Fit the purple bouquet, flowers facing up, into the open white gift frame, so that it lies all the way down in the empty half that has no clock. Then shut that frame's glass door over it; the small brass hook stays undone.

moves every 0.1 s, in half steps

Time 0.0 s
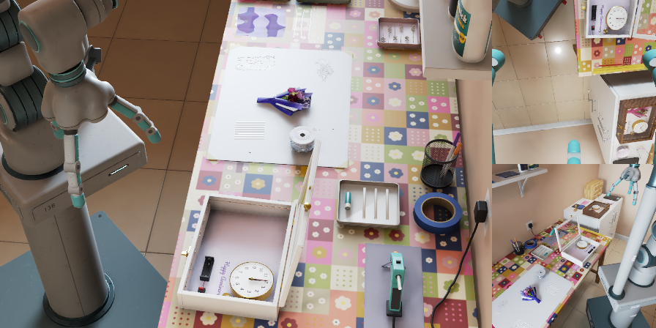C545 R427752507509600501575493434185t500394679i591553679m409553679e366701597

hold
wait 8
R501500503t500501500i499500500m501500500
R510504521499498497500t500512500i490494500m510494500
R519510543498496495500
R530518570497494492500t500510499i491495499m509495499
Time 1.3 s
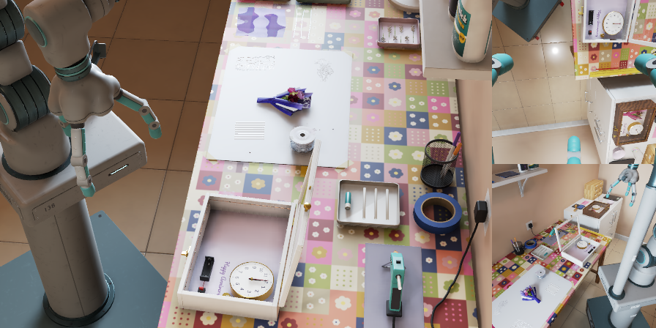C545 R430753514512599500576491436169t500406679i581547679m418547679e363701600

R540526591498492490500t500507499i491495499m509495499
R545530603497492487500t500506500i490494500m510494500
R548534606498492486500t500506500i490494500m510494500
R549536609501490485500t500506500i489494500m511494500
R549540609503490484500t500507500i490494500m510494500
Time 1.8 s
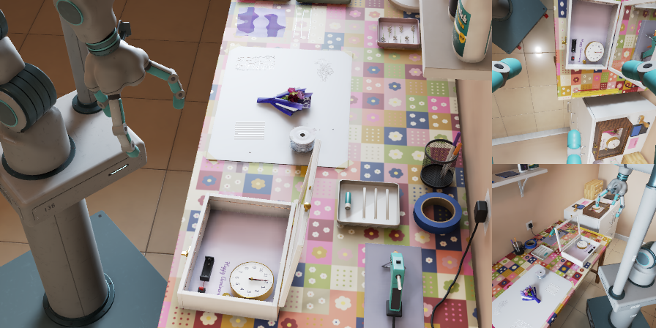C545 R444763543524597499579480443138t500416679i566538679m434538679e344705608

R548542606505490485500t500508500i490494500m510494500
R547544603507490486500t500509500i490494500m511494500
R547548603508490484500t500509500i490494500m510494500
R545550603510490485500t500509500i490494500m510494500
R545552603511488487500t500509500i490494500m510494500
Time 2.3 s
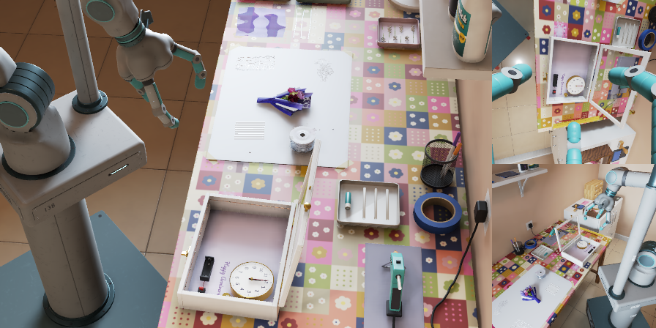C545 R457776572536593507581473449106t500430679i551530679m449529679e330710601

R546554601511488487500t500509500i490494500m510494500
R547556599510488489500t500512500i490494499m510494499
R545558598511488492500t500512500i489494494m511494494
R545562598512490493500t500512500i490494489m510494489
R546562596511490492500t500512500i488493484m512493484
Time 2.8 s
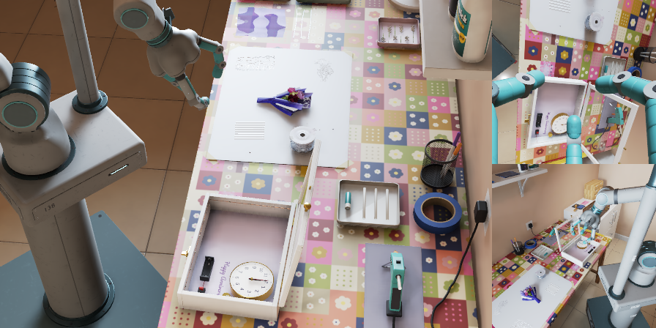C545 R468790597541590517584471454071t500446679i536521673m464521673e334709590

R546564596510488494500t500512494
R544566595509488495500t500512488i497498493m503498493
R545568594508488497500t500511485i498499498m501499498
R545568594507488499500t500510491i498499498m503498498
R544570593506488501500t500508500i490494494m511494494
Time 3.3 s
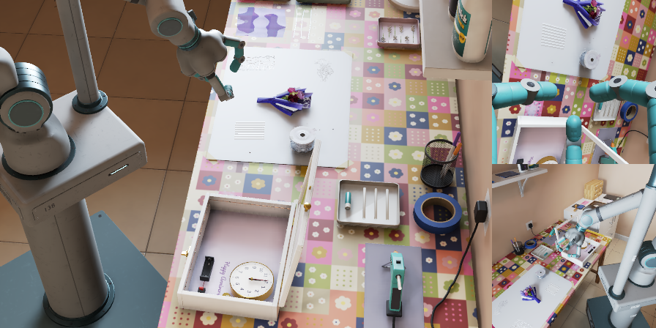C545 R481808624540587527588471461046t500466664i528516661m472516661e355704590

R544572591506488501500t500499502i500500501m500501500
R544574591504488502500t500500496i502501502m497502502
R544574591503488504500t500501496i499500500m501500500
R545574589503488504500t500508494i489494493m510494494
R544576588501490503500t500500499i502501501m498501501
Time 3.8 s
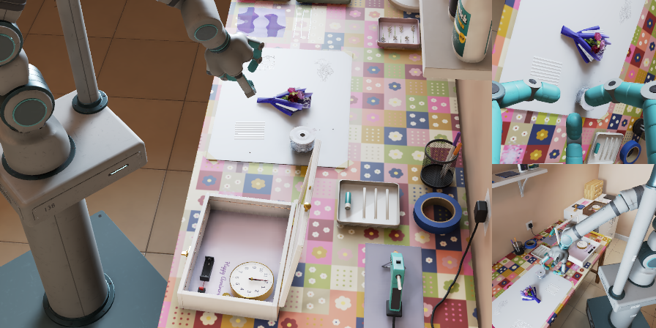C545 R492829649534588533592475471034t500470661i522513658m478513658e384706602

R541576585501490503500
R538572577500490504500
R531556560500492504500
R524540543501494503500
R513520524
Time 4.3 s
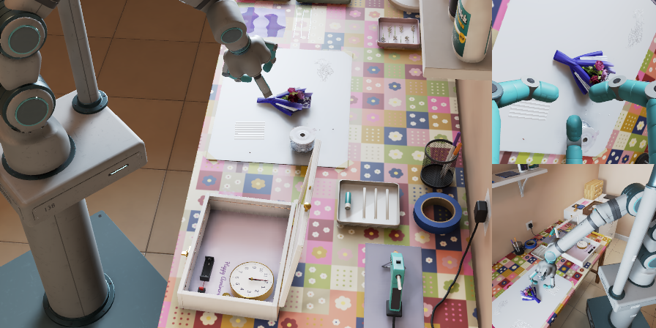C545 R501846669527590534595479479044t500468661i527516661m473516661e403715615

R504506506501498498500
hold
hold
R500510509494500508500
R502520519488500516500
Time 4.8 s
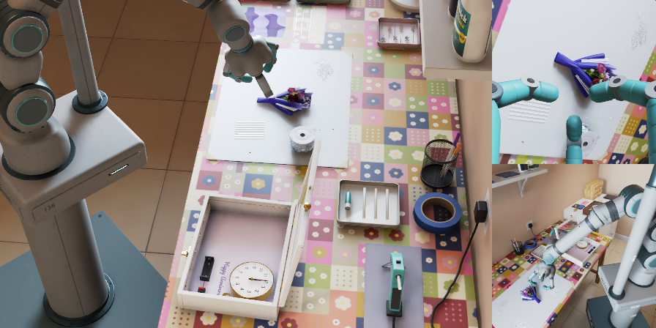C545 R501848670524592532596482480044t500468661i527516661m473516661e405717617

R502532532481498524500
R500540540476498531500
R500548540473498533500
R502548541474498534500
R501554534480500528500e554588553
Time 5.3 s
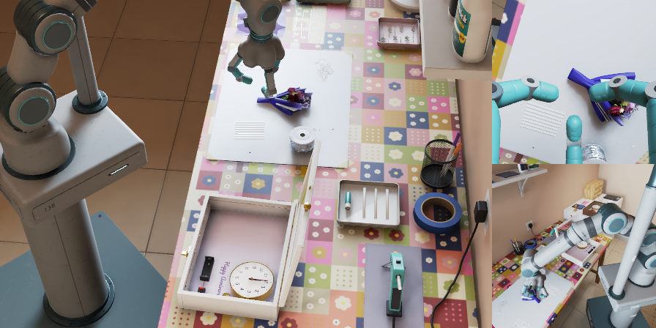C545 R501860680495599509598507483044t500468661i527516661m473516661e420732632

R499560520488500516500
R498560508494498508500
R500552504
R499542502
R500528500
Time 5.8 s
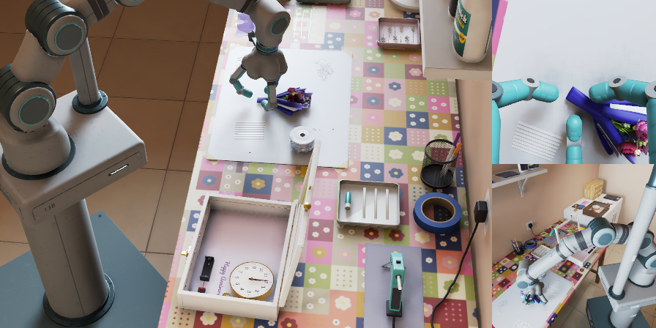C545 R500874682489599504598512483044t500468661i527516661m473516661e427746639

R500516500
hold
hold
hold
hold
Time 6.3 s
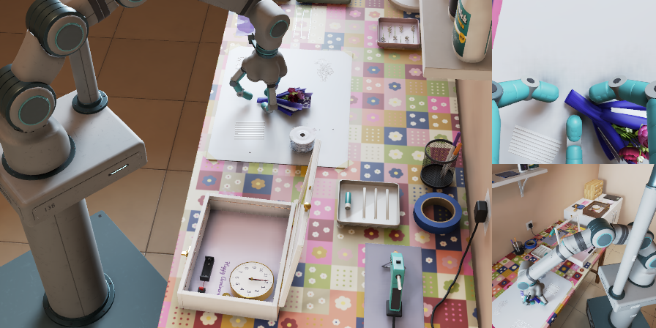C545 R500876682489599505598511483044t500468661i527516661m473516661e428747639

hold
R500502500
R500504500
R500504500
R500502500t500506500i495498500m504497500
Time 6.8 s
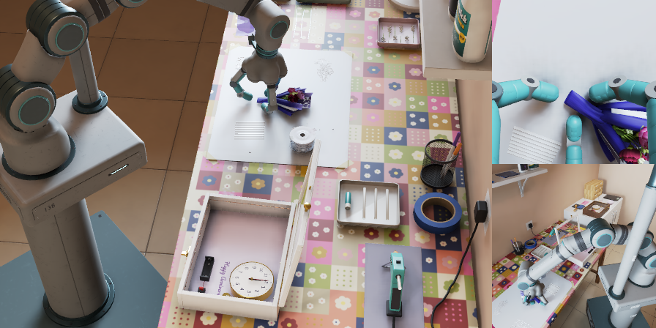C545 R500876682489599505598511483043t500468661i527516661m473516661e428747639

Rm504498500
Rt500506500i495497500
R500502500t500505500i496497500m504498501
Rt500504500i496497500m504498501
Rt500504500i495497500
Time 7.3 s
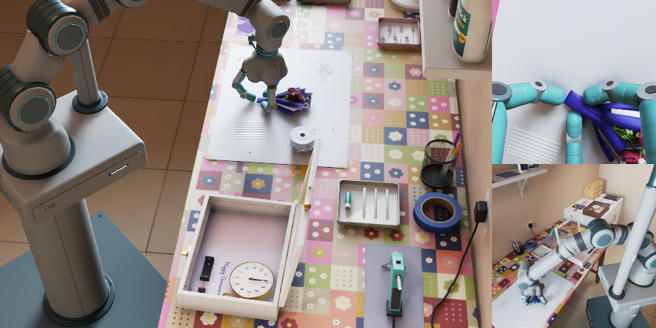C545 R500877682489599505598511483027t500478661i520511661m479512660e428747639

Rt500504500i495497500m504498501
Rt500505500i495497500m504498501
Rt500505500i495497500m504498501
Rt500505500i500500499m499501500
Rt500501498i497499497m502499498
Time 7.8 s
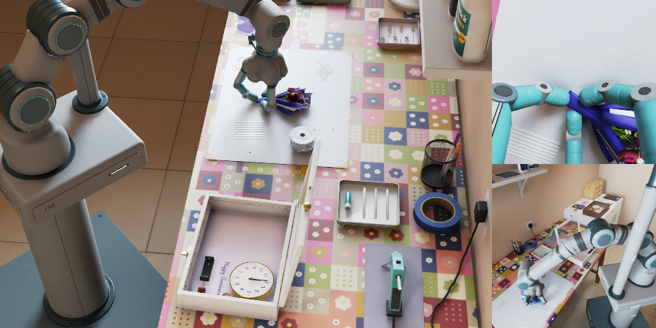C545 R500876682489599505598511483018t500483662i517509662m482510661e428747639

Rt500502497i494497496m505498497
R498502499i494497496m505497497
R498502499i495498497
Rm504498498
R500504500
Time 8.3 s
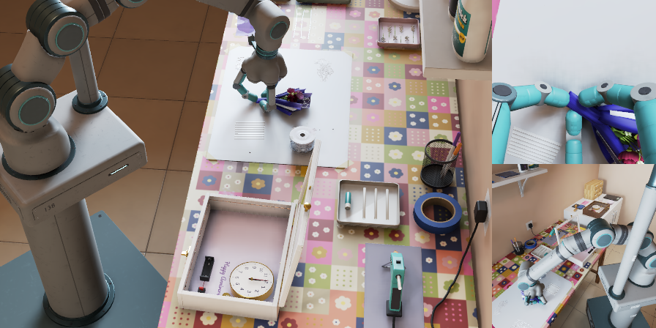C545 R500877682489599505598511483017t500483661i516508661m483510660e428747639

hold
hold
hold
hold
R498490499
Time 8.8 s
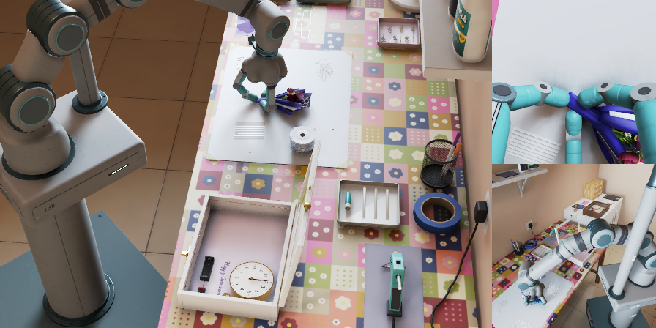C545 R500877682489599505598511483017t500483661i515508661m483509660e428747639

R498474499501502498500
R498452495504502493500
R495436487509500487500
R494426479512500479500
R491422473512502475500e441406453
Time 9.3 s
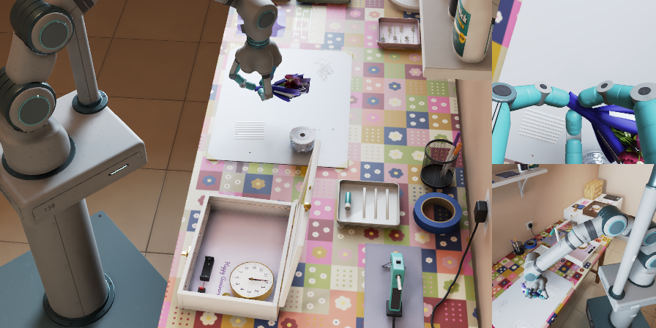C545 R499861679502599512598500482017t500483661i515508661m483509660e420734633

R487420467513502473500e436406449
R486424460514502471500
R485428457512502470500
R483432449511502472500
R480436441509502473500
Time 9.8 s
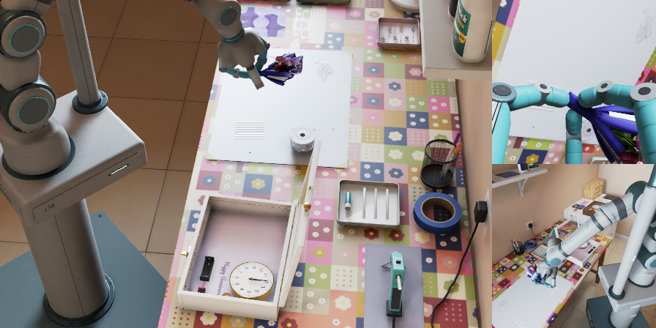C545 R496841667529592525595476479017t500483661i515508660m483509660e399713616

R478436431507502472500i497498498
R475438419503502475500
R473446406498504481500
R471458396492504485500t500503497
R471470392488504488500
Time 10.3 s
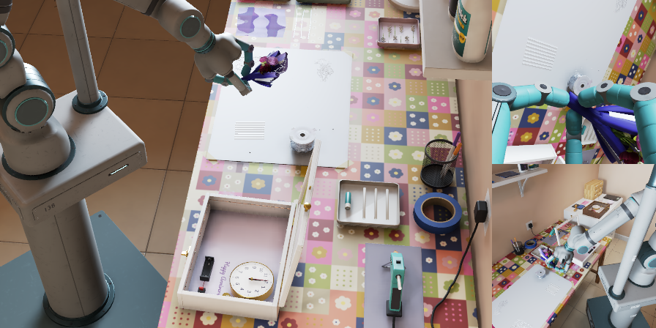C545 R489826641548585524587457477016t500483660i515508660m483509660e374705598

R472482388487506491500
R471492386484506497500
R471502386483506503500
R473510387482506509500
R476518386480506517500
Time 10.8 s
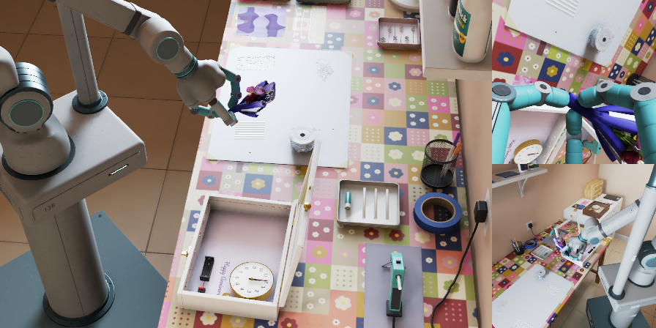C545 R481826610548587510587455480016t500483660i515508660m483510660e359705591

R478524387480504523500
R481530388483504530500
R480536390486504533500
R480542392490502535500
R481544393494502535500
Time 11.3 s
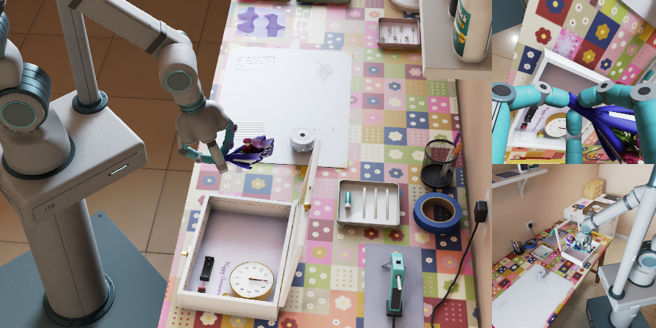C545 R475836579522598499596478482016t500483660i515508660m483510660e371704594

R486544402498502535500
R488542416500502531500
R490536435500500522500
R493524454501500516500
R497512479
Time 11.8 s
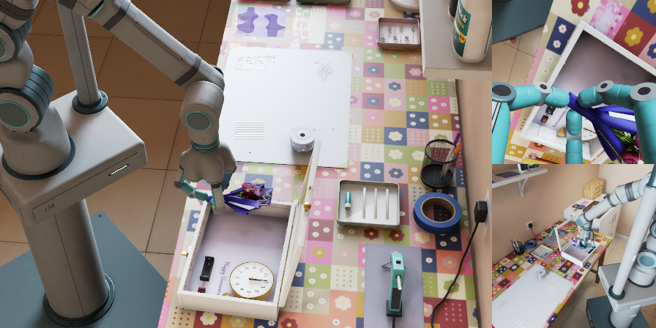C545 R471845561500600501598500482016t500483660i515508660m483510660e392707590

hold
hold
R504508500499500511500t500503498i497498499m503497498
R508518497502500523500
R513528497506500534500
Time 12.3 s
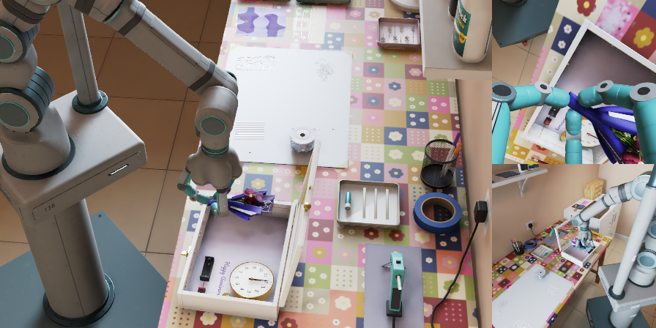C545 R472848561488599502598512482015t500483660i515508661m484509660e399710589

R517536497508500542500e607566481
R520550496508500542500e607586481
R518560495507500535500e595588484
R515562496504500520500
R514558498
